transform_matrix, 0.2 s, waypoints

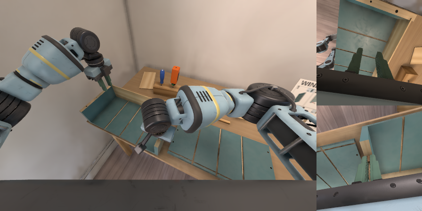R 370 -7 133, 15 -7 -99, 42 91 0, 6. L 602 259 218, 1 0 -100, 94 -35 1, 30. Base. Head 0 50. Camera 183 0 565, 64 0 -77, 0 -100 0
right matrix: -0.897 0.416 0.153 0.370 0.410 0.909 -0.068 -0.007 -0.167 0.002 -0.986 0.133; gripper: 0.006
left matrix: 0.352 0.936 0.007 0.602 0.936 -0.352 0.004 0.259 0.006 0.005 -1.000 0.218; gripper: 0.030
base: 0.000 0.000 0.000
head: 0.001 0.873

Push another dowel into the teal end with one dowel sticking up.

right matrix: -0.899 0.409 0.154 0.370 0.403 0.912 -0.072 -0.006 -0.170 -0.002 -0.985 0.137; gripper: 0.018
left matrix: 0.351 0.936 0.005 0.602 0.936 -0.351 0.008 0.259 0.009 0.002 -1.000 0.218
